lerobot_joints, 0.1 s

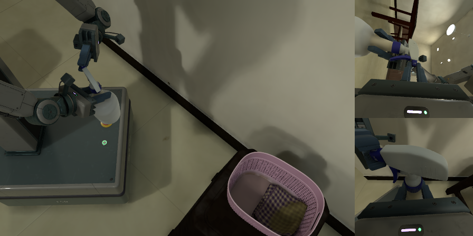R joints -23 -10 57 101 -36 -148, 232 3 534, 58 63 -51, 76 -65 5, 34. L joints -8 0 39 90 -98 -50, 191 34 628, -8 -99 13, 15 12 98, 13. Torso joints 828. Camera 453 -541 1326, 1 49 -87, 100 -2 0
{"right_j1.pos": -23.3, "right_j2.pos": -10.2, "right_j3.pos": 56.5, "right_j4.pos": 101.2, "right_j5.pos": -36.4, "right_j6.pos": -148.5, "right_grip.pos": 31, "left_j1.pos": -7.7, "left_j2.pos": -0.1, "left_j3.pos": 39.4, "left_j4.pos": 90.1, "left_j5.pos": -98.4, "left_j6.pos": -50.2, "left_grip.pos": 12, "t1.pos": 828.3}

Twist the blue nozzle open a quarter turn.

{"right_j1.pos": -23.3, "right_j2.pos": -10.2, "right_j3.pos": 56.4, "right_j4.pos": 101.6, "right_j5.pos": -36.2, "right_j6.pos": -149.1, "right_grip.pos": 22, "left_j1.pos": -7.5, "left_j2.pos": -0.1, "left_j3.pos": 39.0, "left_j4.pos": 90.0, "left_j5.pos": -98.8, "left_j6.pos": -50.2, "left_grip.pos": 25, "t1.pos": 828.4}
